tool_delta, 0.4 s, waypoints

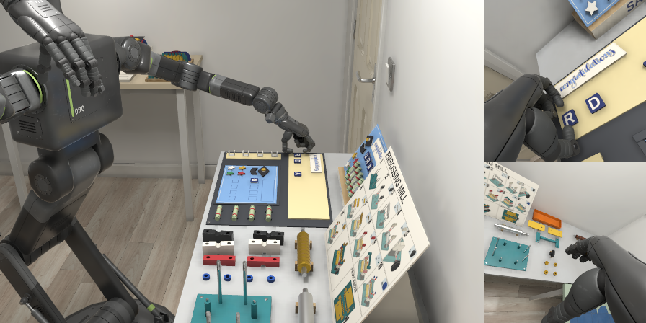R -294 269 868, -1 100 0, 89 1 -45, 96, tips 15 -12 123, 21 106 124, 4 106 125, -13 107 122, -28 104 102. L 175 808 1711, 4 100 0, -100 4 9, 18, tips 17 -24 106, 17 -70 107, 7 -43 74, -10 -40 66, -21 -39 60. Base. Camera 818, -1 44 90, 100 2 0

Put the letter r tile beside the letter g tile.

R500500500499500500500 L500501512500500500501t500501501i500500501m500500500r500500499l500500500 B500500500
